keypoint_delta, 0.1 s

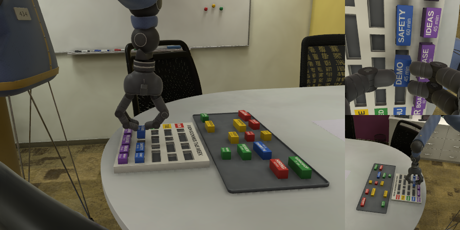R -103 291 823, -11 99 5, -99 -11 -6, 17, tips 0 -21 158, 15 18 160, -15 18 160. Base. Camera 359, -1 29 96, 100 3 0

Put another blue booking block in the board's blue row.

R499503500483498497513500498t500503499i500498499m500498499 B500500500
